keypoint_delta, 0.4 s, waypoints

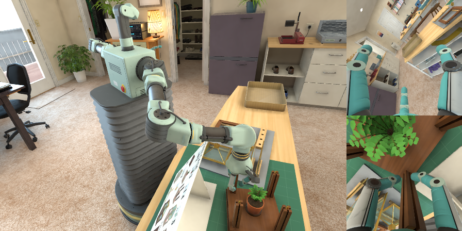R 205 653 516, 0 100 0, -98 0 18, 29, tips 0 -17 146, 23 12 147, -22 12 146. L -139 406 1540, 95 13 -29, -31 36 -88, 142, tips 0 82 147, 71 -41 147, -71 -41 147. Base. Camera 740, -4 52 85, 100 7 0

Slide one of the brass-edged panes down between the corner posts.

R505385511516499492496503498t500490501i502502500m497502501 L500500500500500500499500500 B500500500
